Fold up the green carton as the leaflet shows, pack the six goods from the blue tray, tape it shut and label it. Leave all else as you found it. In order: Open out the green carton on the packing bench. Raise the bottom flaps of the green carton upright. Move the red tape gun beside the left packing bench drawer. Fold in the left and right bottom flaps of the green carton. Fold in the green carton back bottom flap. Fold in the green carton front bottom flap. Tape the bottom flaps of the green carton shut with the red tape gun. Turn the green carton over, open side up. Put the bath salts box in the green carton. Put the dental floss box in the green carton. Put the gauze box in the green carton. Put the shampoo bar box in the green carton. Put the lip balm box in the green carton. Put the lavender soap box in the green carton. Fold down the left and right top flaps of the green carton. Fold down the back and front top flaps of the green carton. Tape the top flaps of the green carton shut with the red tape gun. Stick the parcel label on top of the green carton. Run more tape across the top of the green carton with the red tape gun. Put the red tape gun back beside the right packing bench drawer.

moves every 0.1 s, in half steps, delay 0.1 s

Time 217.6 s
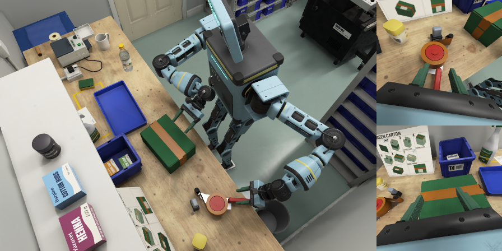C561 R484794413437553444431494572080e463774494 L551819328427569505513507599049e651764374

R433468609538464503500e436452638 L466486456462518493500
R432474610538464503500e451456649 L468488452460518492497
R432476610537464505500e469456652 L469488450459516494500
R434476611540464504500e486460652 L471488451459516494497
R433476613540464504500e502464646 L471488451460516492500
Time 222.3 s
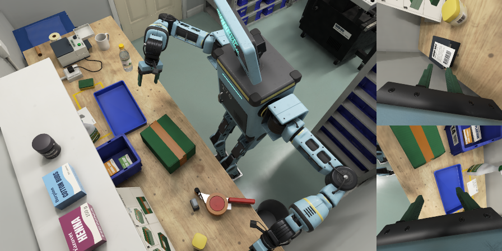C561 R444773463474593476417465457080e468750547 L550812263435565459555576534032e648761329

L503556499
L502534501
hold
L500500500
hold
L497504497
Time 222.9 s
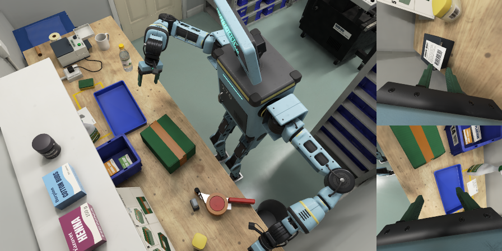C561 R444773463474593476417465457080e468750547 L551821262435564459554576534032e646761328

L478522491500504500500
L459540485500506500500
L458540482
L468532482500502500500
L474526485
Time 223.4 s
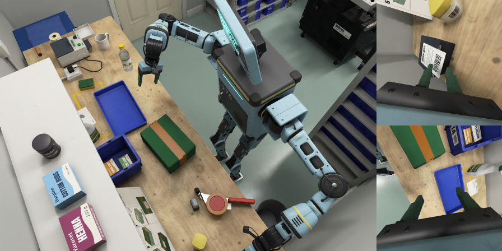C561 R444773463474594476417466457080e468750547 L544828260434565461556576533032e638762323

L478524486
L487516490
L495504496500500500492
L500494500
L504490502500500500491
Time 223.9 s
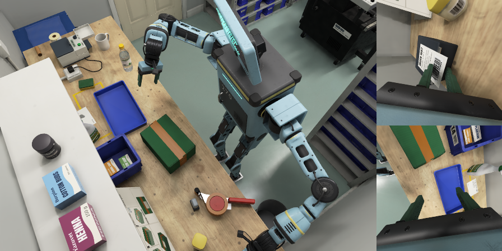C561 R444773463474594476417466457080e468750547 L539833257434564462555577532024e631764320

L502486501
L502488501500500500492
L502486501500500500493
L504494502501500498495
L504488502
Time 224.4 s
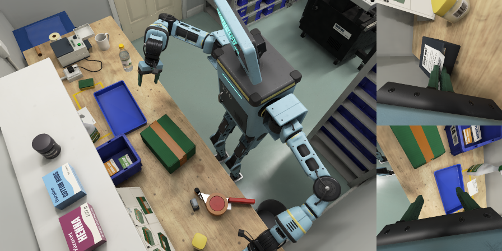C561 R444773463474593476417465457080e468750547 L539829257433564461555577532005e633763321

L501486503
L501492503
L500496500
L497484497
L492468494
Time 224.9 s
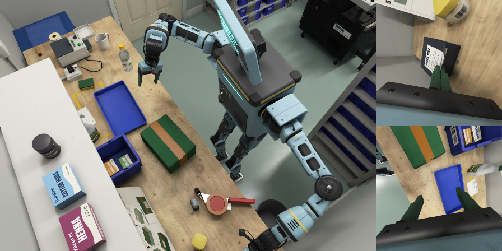C561 R444773463474594476417466457080e468750547 L540827257434564462556576532000e634763322

L486460492
L484454491
L484442491
L486432492
L490424494
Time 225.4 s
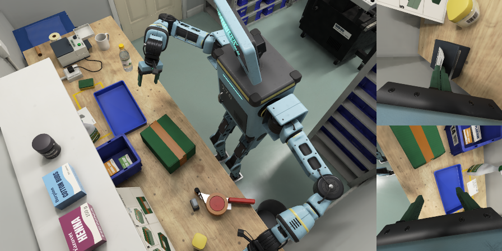C561 R444773463474594476417466457080e468750547 L536815255434564461556577532000e634762321

L493424495
L494452498
L498484499
hold
L500500500
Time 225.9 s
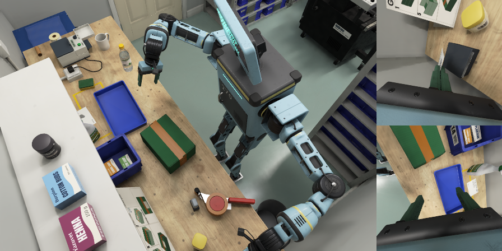C561 R444773463474594476417466457080e468750547 L535801254434564461556577532000e634761321

R500500500500500500503 L498496506500502500500
R502504496499498497500 L489472526500506500500
R506508490498498495493 L480452554500514500500
R511512485497496492500 L466462586500522500500
R512516481498494490495 L457486608500528500500
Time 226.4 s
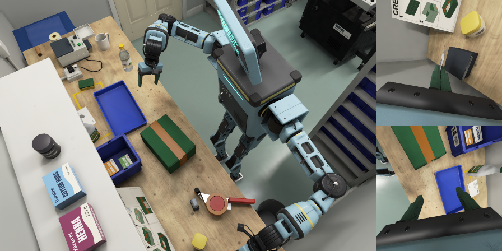C561 R445774461475594475416467456074e468751546 L532795260432564465557577529000e635760322

R510518480496494488500 L453498617500530500500
R511516479496494488495 L455500618502530501500
R513516479496494490500 L454500620502532501500
R513516479496494490496 L454500620500532500500
R513516479496494488500 L455500618500530500500
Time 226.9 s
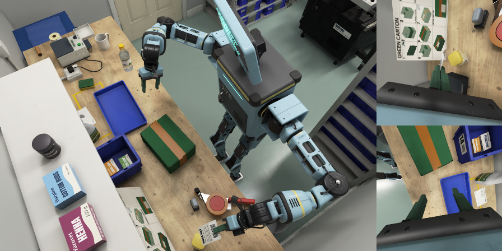C561 R448779456487595471416474453064e466753544 L521793291425564485563577513000e636760323

R513516479496494488495 L457500619500530500500
R513518479496494488500 L456500620500532500500
R510516480496494490496 L457498619502532501500
R510516480496494490500 L457498619502530501500e449494483
R513516479496494488495 L457500619500530500500e442486482
